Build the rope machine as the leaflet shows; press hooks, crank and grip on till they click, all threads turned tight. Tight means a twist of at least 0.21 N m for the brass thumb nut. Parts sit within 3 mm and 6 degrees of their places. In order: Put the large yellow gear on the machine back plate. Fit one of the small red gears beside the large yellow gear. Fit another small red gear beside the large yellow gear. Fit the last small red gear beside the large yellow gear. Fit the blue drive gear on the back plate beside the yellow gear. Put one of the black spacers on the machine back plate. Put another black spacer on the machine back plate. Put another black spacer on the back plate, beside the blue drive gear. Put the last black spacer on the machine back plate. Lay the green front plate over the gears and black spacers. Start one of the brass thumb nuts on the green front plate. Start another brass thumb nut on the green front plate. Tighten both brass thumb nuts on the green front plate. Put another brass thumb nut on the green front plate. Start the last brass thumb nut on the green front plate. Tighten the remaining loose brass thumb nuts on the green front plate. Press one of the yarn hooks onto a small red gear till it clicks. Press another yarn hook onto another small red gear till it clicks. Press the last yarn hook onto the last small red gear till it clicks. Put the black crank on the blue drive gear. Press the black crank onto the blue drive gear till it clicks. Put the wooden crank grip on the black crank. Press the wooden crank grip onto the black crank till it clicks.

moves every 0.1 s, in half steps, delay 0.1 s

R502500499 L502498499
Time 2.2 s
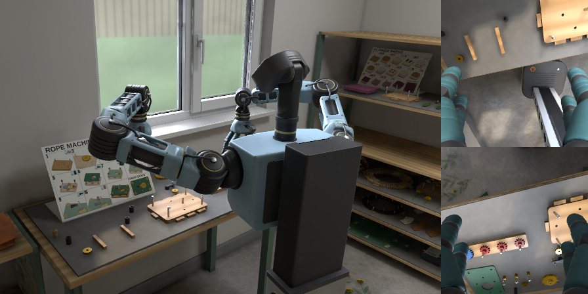C520 R525636620500600500413500451112t519434631i519566631m481566631r481434631e601572608 L435626567500600500587500549112t519566631i519434631m481434631r481566631e431583491

R502494499 L503494498
R503482498e498484501 L503482498e499482503
R503462498e498464501 L503462498e499464503
R503446498e498450501 L502446499e501448504
R503436498e497446499 L503436498e501444504
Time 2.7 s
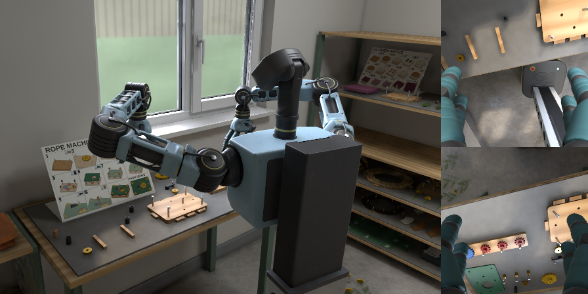C520 R525632620500600500413500451112t519434631i519566631m481566631r481434631e601567608 L435622567500600500587500549112t519566631i519434631m481434631r481566631e431578491

R502438499e497446499 L502436499e502444506
R502444499e497448499 L502442499e501446504
R502450499e497450499 L502448499e501448504
R502458499e497454502 L503458498e499452503
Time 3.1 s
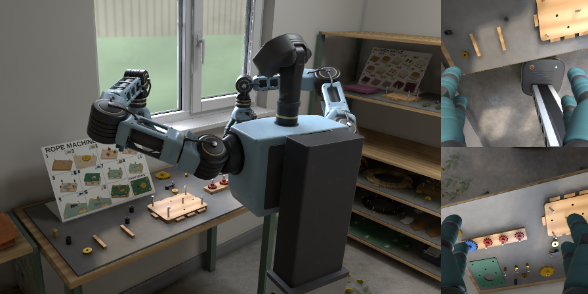C520 R525621620500600500413500451112t519434631i519566631m481566631r481434631e601557608 L435612567500600500587500549112t519566631i519434631m481434631r481566631e431569491

R502474499e497466502 L503474498e498464501
hold
hold
hold
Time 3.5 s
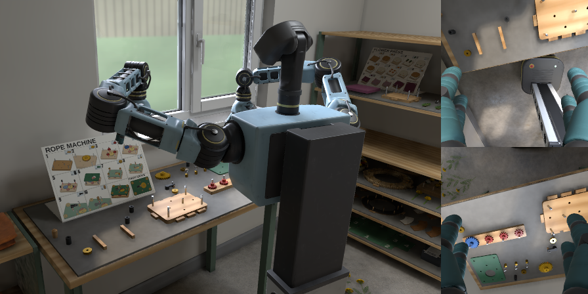C520 R525617620500600500413500451112t519434631i519566631m481566631r481434631e601553608 L435607567500600500587500549112t519566631i519434631m481434631r481566631e431564491

hold
hold
hold
B503499503
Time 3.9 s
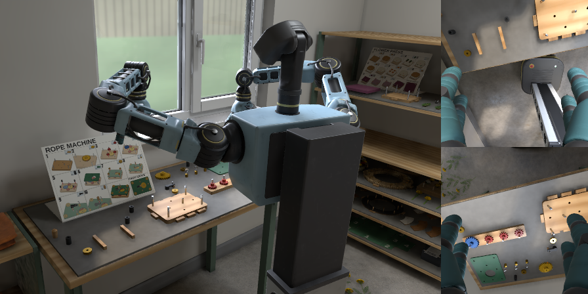C520 R525617620500600500413500451112t519434631i519566631m481566631r481434631e601553608 L435607567500600500587500549112t519566631i519434631m481434631r481566631e431564491

B510497509
B519495516
B527493522
R500502507 B534491528
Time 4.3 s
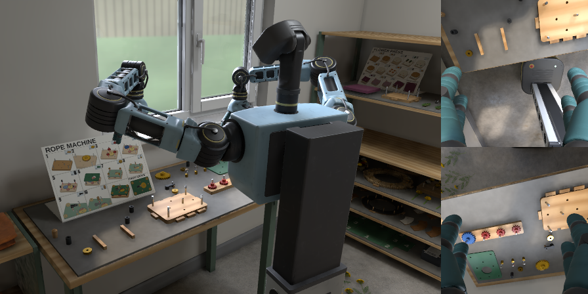C520 R518617625500600500415500447112t519434631i519566631m481566631r481434631e594553617 L430607568500600500585500553112t519566631i519434631m481434631r481566631e430564493

L501500504 B540489534
B546488539
B549487542
B551487544
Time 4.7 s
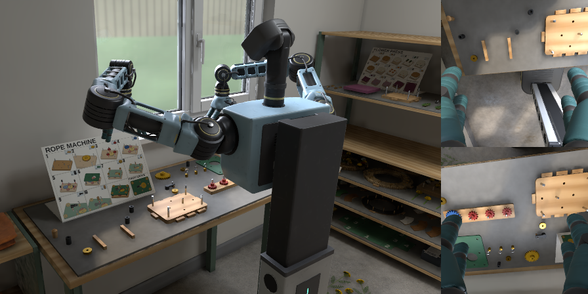C520 R499617640500600500422500438112t519434631i519566631m481566631r481434631e575553640 L418607574500600500578500562112t519566631i519434631m481434631r481566631e426564498

B553487545
B553487544
B550488542
B547488540
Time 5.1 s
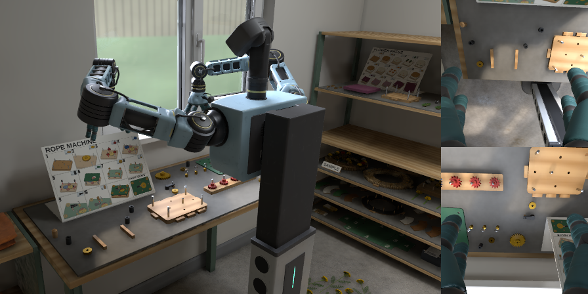C520 R474617654500600500431500428112t519434631i519566631m481566631r481434631e550553664 L402608577500600500569500572112t519566631i519434631m481434631r481566631e421564503

B543489536
B537490532
B530492526
B522494519
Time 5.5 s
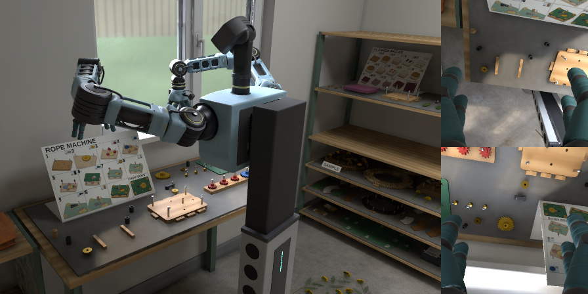C520 R455617662500600500438500421112t519434631i519566631m481566631r481434631e529553679 L391608578500600500562500579112t519566631i519434631m481434631r481566631e417564506

B514496512
B506498505
hold
hold
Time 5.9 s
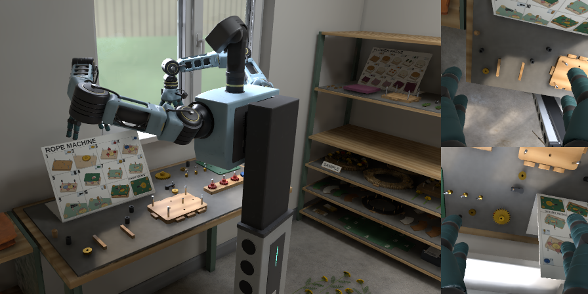C520 R451617663500600500440500420112t519434631i519566631m481566631r481434631e525553682 L389607578500600500560500580112t519566631i519434631m481434631r481566631e417564507

hold
hold
hold
hold
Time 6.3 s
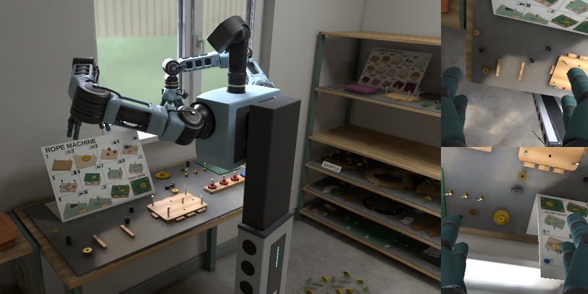C520 R451617663500600500440500420112t519434631i519566631m481566631r481434631e524553682 L389607578500600500560500580112t519566631i519434631m481434631r481566631e416564507

hold
hold
R500516507t500511500i500490500m500490500r500510500 L509512496t500489500i500511500m500511500r500489500
R494538516501498502500t500512500i500488500m500488500r500512500 L512532492t500488500i500512500m500512500r500488500
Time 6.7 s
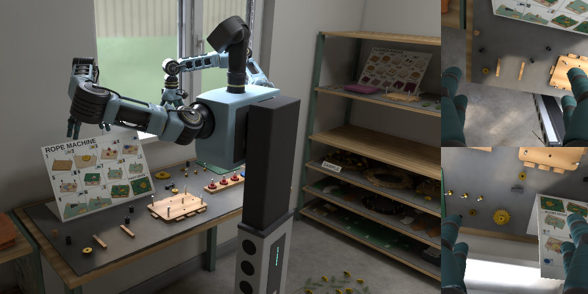C520 R451618663500600500440500420111t519436631i519564631m481564631r481436631e524553682 L389608578500600500560500580112t519564631i519436631m481436631r481564631e416564507

R483574533503496505500t500511500i500489500m500489500r500511500 L520564487t500489500i500511500m500511500r500489500
R475604545504496507500t500510499i500490499m500490499r500510499 L530592480t500489499i500511499m500511499r500489499
R473628556506494508500t500511500i500489500m500489500r500511500 L537616473t500489500i500511500m500511500r500489500
R470640560507494510500t500511500i500489500m500489500r500511500 L542628470t500488500i500511500m500511500r500489500
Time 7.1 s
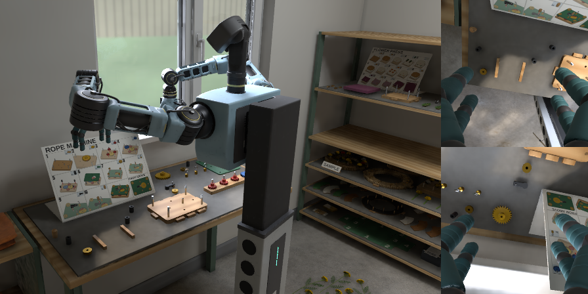C520 R446634670498600502442500419082t519452631i519550631m481550631r481450631e521560684 L393623574500600500560500580081t519548631i519451631m481451631r481550631e417571502

R470644563508494512500t500512500i500489500m500489500r500511500 L546632468t500488500i500512500m500512500r500488500
R470646563508494512500t500512500i500489500m500489500r500511500 L547634469t500488500i500511500m500511500r500488500e510540472
R470644563508494512500t500512500i500489500m500489500r500511500 L547634469t500488500i500511500m500511500r500488500e509534477
R470644563507494510500t500505500i500489500m500489500r500511500 L544632469t500488500i500512500m500512500r500488500
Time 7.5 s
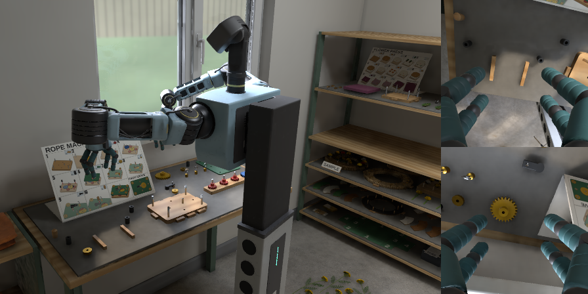C520 R440660681492600505445500416055t519466631i519537631m481537631r481463631e515574685 L401647569500600500560500580054t519534631i519463631m481463631r481536631e419578496

R470642563507492510500t500505500i500495500m500495500r500505500 L544626469t500495500i500512500m500512500r500489500
R472634559507494510500t500504500i500495500m500495500r500505500 L541616471t500495500i500505500m500505500r500495500
R480606546507494510500t500504499i500495499m500495499r500505499 L532590479i500505500m500505500r500495500
R488574532t500512497i500482496m500482496r500518496 L523562485t500493499i500508498m500508498r500492498
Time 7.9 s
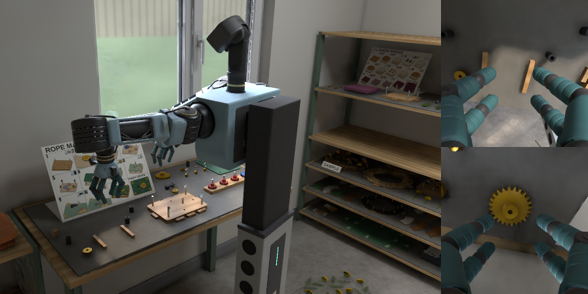C520 R435683692487599508448500414043t519472631i519530631m481530631r481470631e508590682 L407668564500600500560500580038t519526631i519472631m481472631r481528631e420584494

R495538518t500504499i500494499m500494499r500506499e490534488 L513532491t500499500i500502500m500502500r500498500e502518499
R498516508502500503500t500498501i500501501m500501501r500499501e492512491 Li500501500m500501500
hold
Ri500505501m500505501r500495501 Lr500501500
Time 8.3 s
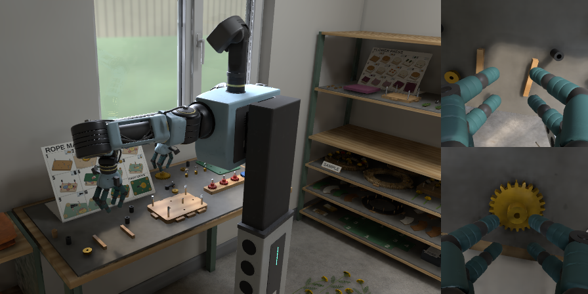C520 R434688694485599509449500414036t519474631i519525631m481525631r481475631e507593680 L409672563500600500560500580033t519524631i519476631m481476631r481525631e420586494

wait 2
L503498501
R504496499
L506496501
hold
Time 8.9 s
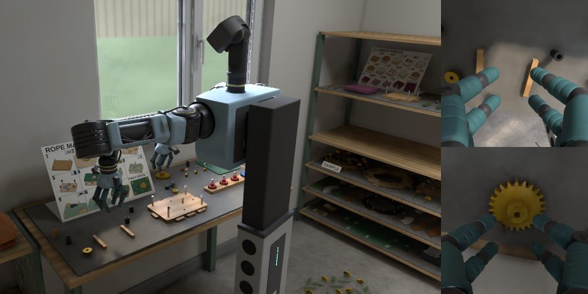C520 R434688694485598509449500414039t519472631i519528631m481528631r481472631e507593681 L409672563500600500560500580033t519525631i519475631m481475631r481525631e420586494

hold
hold
R501504497500512500500
R498508497500522500500
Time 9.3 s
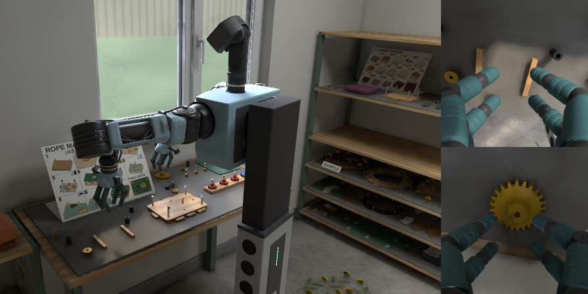C520 R434688694485598509449500414039t519472631i519528631m481528631r481472631e507593680 L409672563500600500560500580033t519525631i519475631m481475631r481525631e420586494

R499510498500520500500
R500512500
R498518501
R499522503
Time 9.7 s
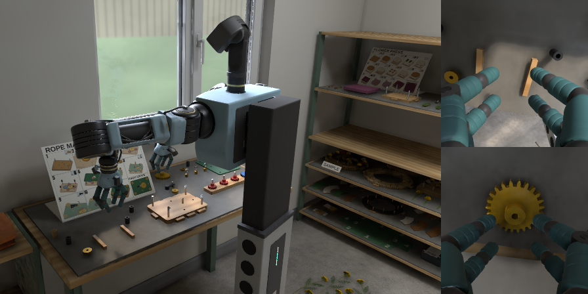C520 R433690694486599511440500420039t519472631i519528631m481528631r481472631e505595679 L409672563500600500560500580033t519525631i519475631m481475631r481525631e420586494

R501520502
R500514500
hold
hold
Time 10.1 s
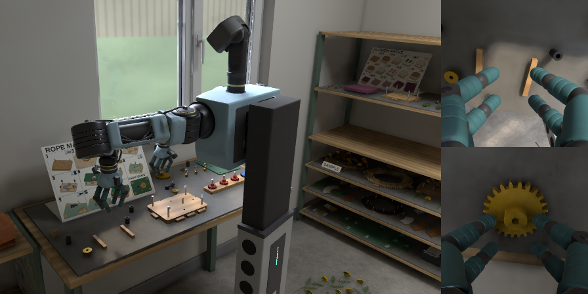C520 R433694694487599510440500420039t519472631i519528631m481528631r481472631e504598677 L409672563500600500560500580033t519525631i519475631m481475631r481525631e420586494

hold
R503500501t500506500i500494500m500494500r500506500
Rt500512500i500488500m500488500r500512500
Rt500513500i500488500m500488500r500512500
Rt500502499i500497499m500497499r500503499
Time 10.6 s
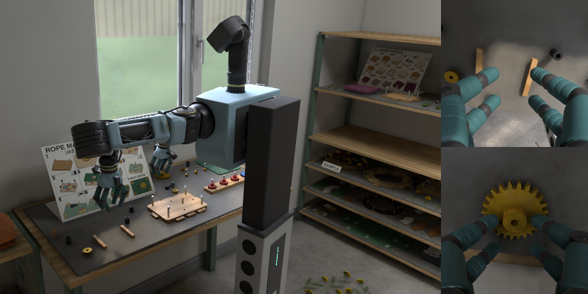C520 R433694694486599510440500420025t519480631i519521631m481521631r481479631e504598677 L409672563500600500560500580033t519525631i519475631m481475631r481525631e420586494

R503496501t500507497i500489496m500490496r500510496
Rt500513494i500479491m500482492r500518492
R503494501t500517493i500474488m500476489r500524489
R503490498m500483492r500517492
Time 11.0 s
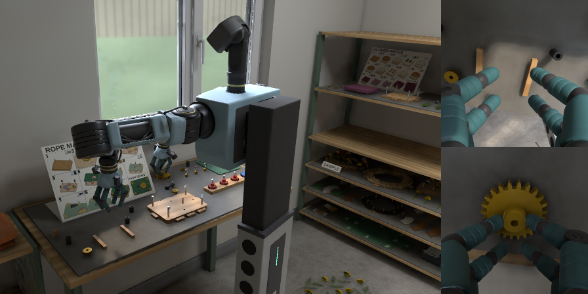C520 R433694694486599511440500420018t519483630i519518631m481508627r481492627e504598677 L409672563500600500560500580033t519525631i519475631m481475631r481525631e420586494

R504478495500498500500t500517493
R506462484500494500500t500516494i500475489
R510436453500482500500
R513412417500468500500e530440531
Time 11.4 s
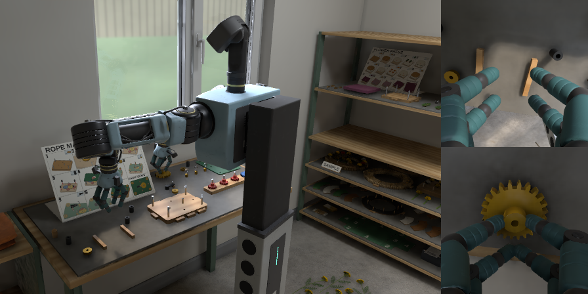C520 R433689693486598510442500419018t519484630i519518631m481506626r481494626e506592680 L409672563500600500560500580033t519525631i519475631m481475631r481525631e420586494

R519406380500452500500e530434528
R527414355500440500500e523440516
R535440343500434500500e507448503
R546468340499432498500
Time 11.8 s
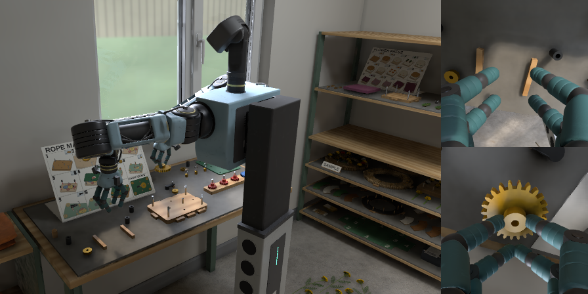C520 R436674672483598507468501405018t519484630i519518631m481506626r481494626e510581683 L409672563500600500560500580033t519525631i519475631m481475631r481525631e420586494

R555488344499430498500
R566498349497430499500
R578502353497430499500
R588506358499432498500e479494483
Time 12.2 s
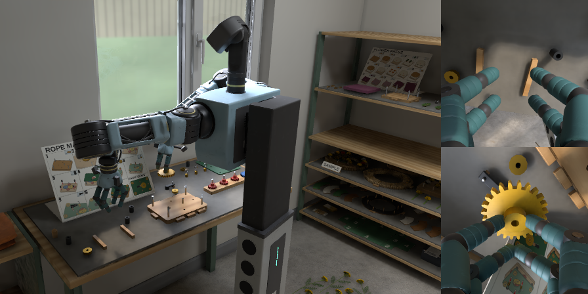C520 R445672644482598499509501400018t519484630i519518631m481506626r481494626e508578682 L409672563500600500560500580033t519525631i519475631m481475631r481525631e420586494

R596524365499434498500e470502477
R595544375499438498500e461520470
R578552401498450497500e462532472
R558546431499464498500e469534475
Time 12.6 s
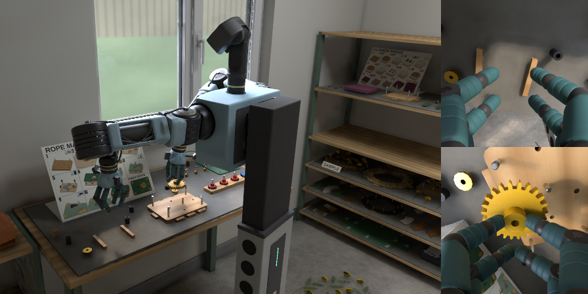C520 R460677621484598493547501411018t519484630i519518631m481506626r481494626e502580677 L409672563500600500560500580033t519525631i519475631m481475631r481525631e420586493

R533530464499480498500i500474488e483522485
Re493510493 Le501498502
hold
hold
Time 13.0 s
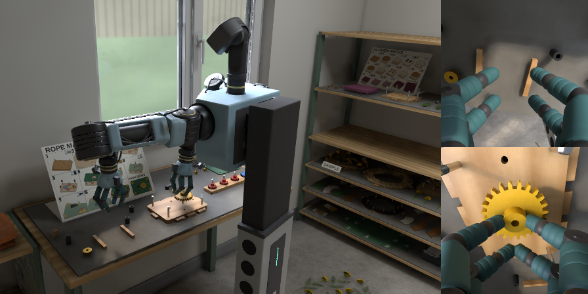C520 R465682614486599491557500418018t519484630i519518631m481506626r481494626e500583675 L409672563500600500560500580033t519525631i519475631m481475631r481525631e420586494

hold
hold
hold
R503500501498500501500
R502500503498498501500
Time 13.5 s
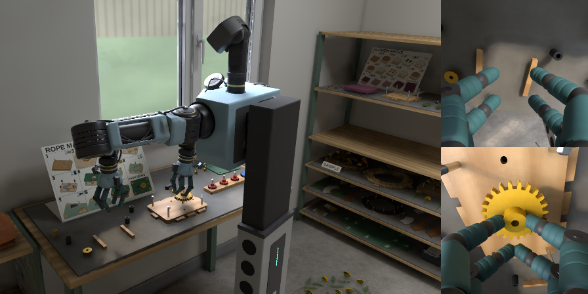C520 R465682614486598490557500418018t519484630i519518631m481506626r481494626e500583675 L409672563500600500560500580033t519525631i519475631m481475631r481525631e420586494

R502502506
R500502507497498502500
R500506507
R501508504
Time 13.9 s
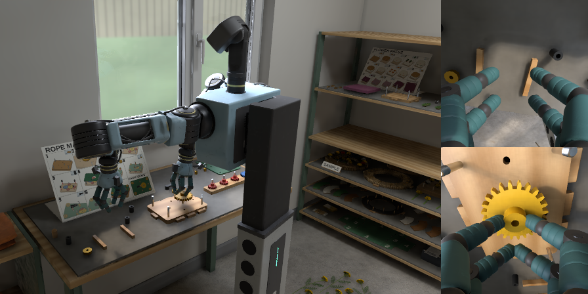C520 R465683615485598489558499418018t519484630i519518631m481506626r481494626e501583676 L409672563500600500560500580033t519525631i519475631m481475631r481525631e420586494

R501510502
R500512500500500500500
R503512501
R503512501
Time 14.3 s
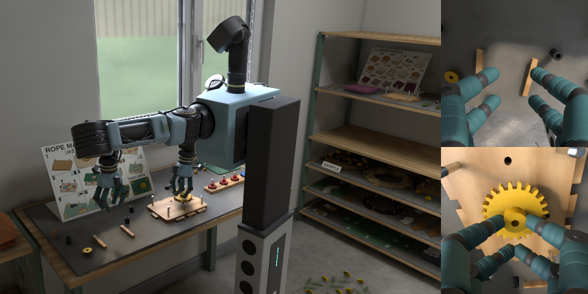C520 R465685615485598488558499418018t519484630i519518631m481506626r481494626e501585676 L409672563500600500560500580033t519525631i519475631m481475631r481525631e420586494

R503512501
R503512501
R503512501
R503512501
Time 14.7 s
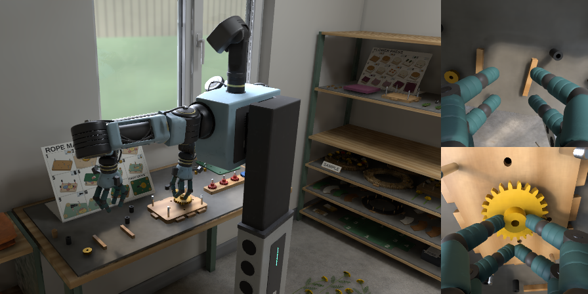C520 R465687615485598488558499418018t519484630i519518631m481506626r481494626e501587676 L409672563500600500560500580033t519525631i519475631m481475631r481525631e420586494

R503512501
R503512501
R503510501
Re504514502
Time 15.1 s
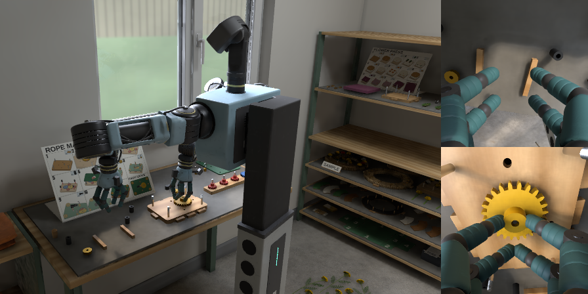C520 R465689615485598488558499418018t519484630i519518631m481506626r481494626e500588675 L409672563500600500560500580033t519525631i519475631m481475631r481525631e420586494

R504502502
hold
hold
hold
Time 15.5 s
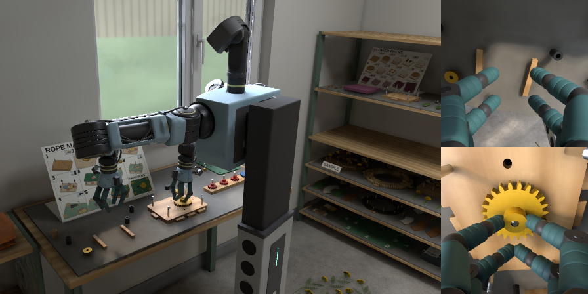C520 R465690615485598488558499418018t519484630i519518631m481506626r481494626e501590676 L409672563500600500560500580033t519525631i519475631m481475631r481525631e420586494

R503502501t500508498i500486495m500494498r500506498
Rt500501500i500501500m500499500r500499500
R503500501t500498500i500502500m500502500r500498500
R503496501t500496500i500504500m500504500r500496500
R507484503t500491500i500508500m500513502r500488502
R513468506500496500500t500490500i500509500m500515503r500485503
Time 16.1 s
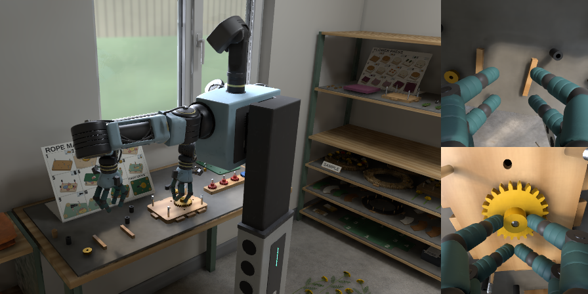C520 R465690615485598488558499418025t518480631i519521631m481509627r481491627e501589676 L409672563500600500560500580033t519525631i519475631m481475631r481525631e420586494

R539446520502488496500t500494500i500505500m500514503r500486503e524448522 Le498498501
R566432535506478494500m500510502r500490502e546436537
R593442558509468492500m500507501e582460559
R608464577511460491500m500504501r500496501e618500573
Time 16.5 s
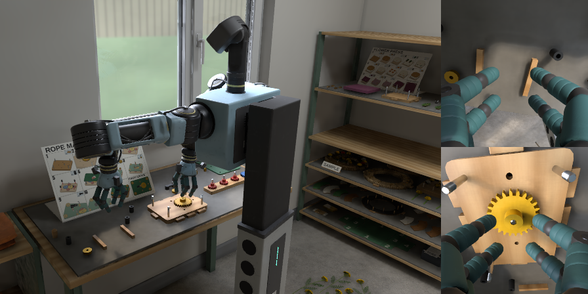C520 R472680619488599489565500424039t518473631i519528631m481524630r481476630e509581683 L409672563500600500560500580033t519525631i519475631m481475631r481525631e420586494

R606488595512456490500e642528574
R594506610512454490500
R575514621513456491500
R556514621513458491500
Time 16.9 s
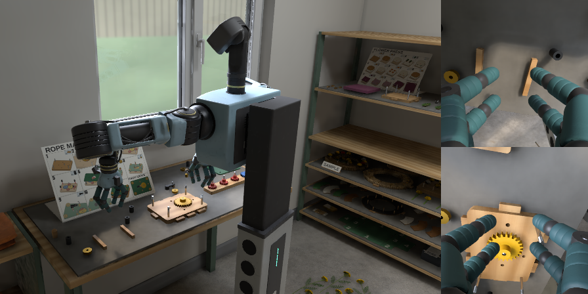C520 R490678637495600494582500443039t518473631i519528631m481526631r481474631e534583693 L409672563500600500560500580033t519525631i519475631m481475631r481525631e420587493

R539512599513468494500
R526510572509476496500
R513506542
R506502520503494498500
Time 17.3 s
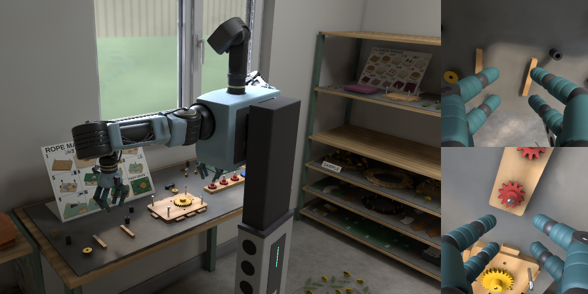C520 R496680653499600499591501460039t518473631i519528631m481527631r481474631e545581694 L409672563500600500560500580033t519525631i519475631m481475631r481525631e420587493

hold
hold
hold
R502514499e498516501
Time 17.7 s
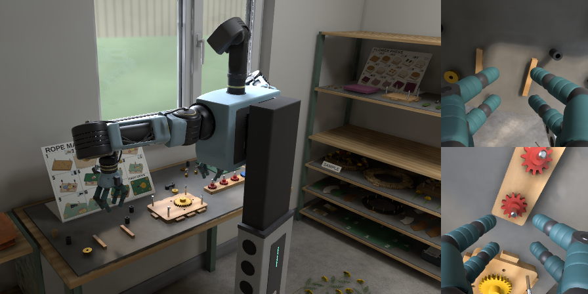C520 R497680654500600500592500461039t518473631i519528631m481527631r481474631e545581694 L409672563500600500560500580033t519525631i519475631m481475631r481525631e420587493

R502530499e496534501
R502544499e496546501 Le501498504
R502548499e496550498
R502542499e499542498
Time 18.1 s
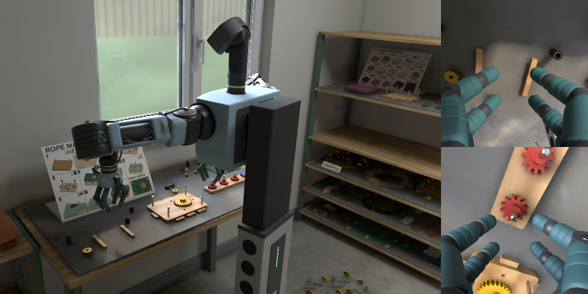C520 R496686654500600500592500461039t518473631i519528631m481527631r481474631e544588695 L409672563500600500560500580033t519525631i519475631m481475631r481525631e420586494

R502530499e502530499
Re502516499
hold
hold
